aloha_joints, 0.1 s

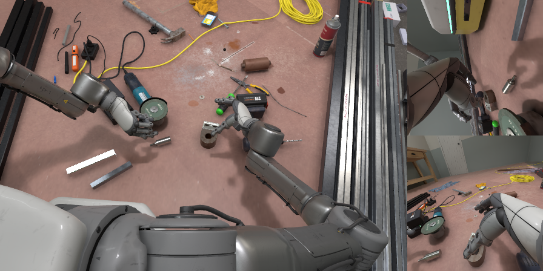R joints 14 53 -50 87 -3 2 109, 613 -278 149, 18 72 -67, 98 -14 12, 104, tips 9 -10 133, 25 112 135, 7 113 135, -11 113 131. L joints 75 23 -133 72 36 43 -37, 569 -62 129, 33 -71 -62, 91 42 0, 24, tips 14 -23 134, 16 -79 135, 7 -47 81, -11 -44 71. Torso joints 136. Camera 47 -251 941, 52 1 -85, 7 -100 3
[1.315, 0.400, -2.314, 1.260, 0.630, 0.753, -0.642, 0.23, 0.014, -0.023, 0.134, 0.016, -0.079, 0.135, 0.007, -0.047, 0.081, -0.011, -0.044, 0.071, 0.249, 0.932, -0.869, 1.519, -0.044, 0.028, 1.894, 1.00, 0.009, -0.010, 0.133, 0.025, 0.112, 0.135, 0.007, 0.113, 0.135, -0.011, 0.113, 0.131, 0.136]

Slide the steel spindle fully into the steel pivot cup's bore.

[1.321, 0.406, -2.313, 1.272, 0.630, 0.749, -0.643, 0.23, 0.014, -0.024, 0.134, 0.016, -0.079, 0.135, 0.007, -0.047, 0.081, -0.011, -0.044, 0.071, 0.248, 0.938, -0.867, 1.526, -0.056, 0.026, 1.908, 1.00, 0.009, -0.010, 0.133, 0.025, 0.112, 0.135, 0.007, 0.113, 0.135, -0.011, 0.113, 0.131, 0.112]
